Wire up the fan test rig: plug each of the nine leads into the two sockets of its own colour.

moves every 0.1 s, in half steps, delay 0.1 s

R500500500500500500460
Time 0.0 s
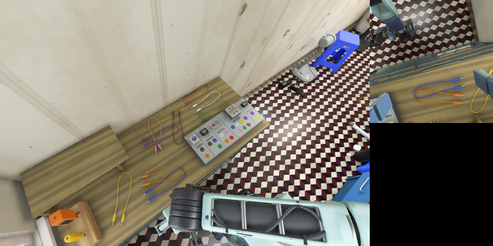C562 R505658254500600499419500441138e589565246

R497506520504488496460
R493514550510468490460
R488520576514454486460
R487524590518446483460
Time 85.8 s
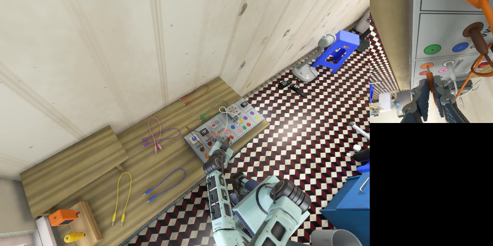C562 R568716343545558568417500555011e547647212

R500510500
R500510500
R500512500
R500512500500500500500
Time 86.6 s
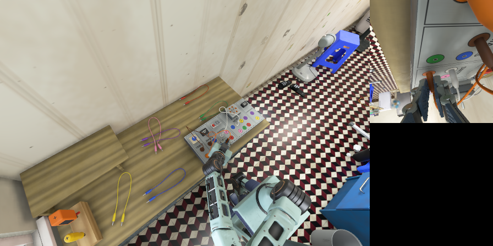C562 R568720343545557568417500555011e546650213

R498518500
R500500502498500500500
R500500502
hold
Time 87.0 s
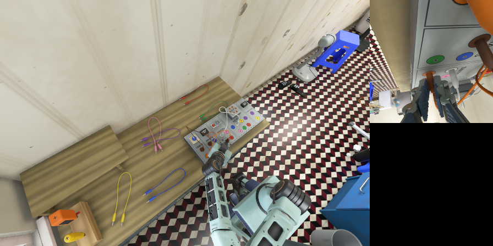C562 R568720343546557568417501556011e546651212

hold
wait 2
R500500500e504476508
R500500500498498500500e509446520
Re511432530
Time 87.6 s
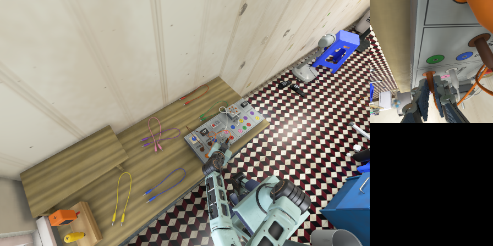C562 R568720343546557568417500555011e546649213

R500500500498500502500e511430536
Re513432540
Re515436542
Re515438544
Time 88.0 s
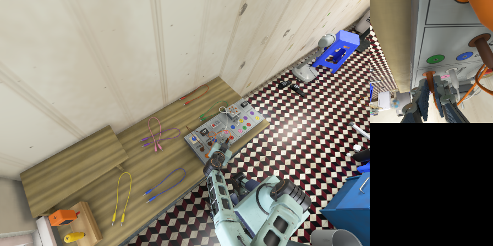C562 R568720343545557568416500555011e548635220

Re515440548
Re517442550
R500500502e520446553
Re522446559
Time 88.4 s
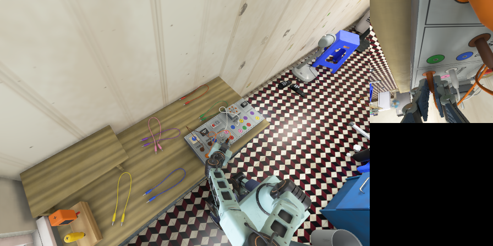C562 R568720343545557568416500555011e551623229

Re524446563
Re524450565
R500502502500500500500e524454571
Re526458573
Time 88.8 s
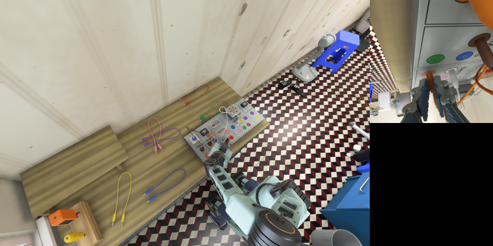C562 R568720343545558568416500555011e556612242

Re526462573
Re528466573
Re526472571
Re526478569
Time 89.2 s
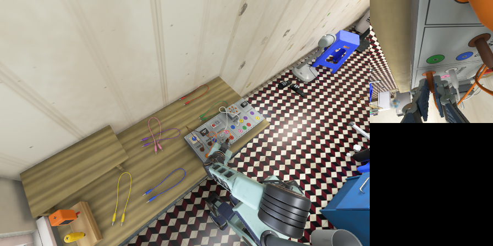C562 R568720342545557568416500555011e562604257

R500500504e524484563
Re515490542
hold
hold
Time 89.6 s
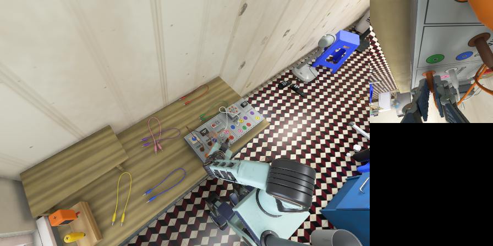C562 R568720342545558568417500555011e566600270

R500500500500500500500
hold
hold
hold
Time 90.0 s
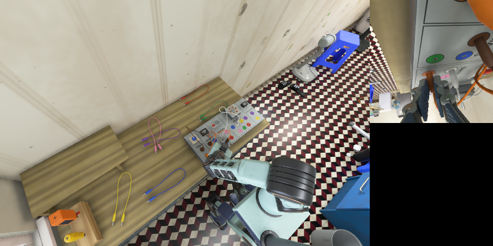C562 R568720342545558568417500555011e567600270

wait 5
R500500500500500500510
R500500500500500500509
hold
hold
hold
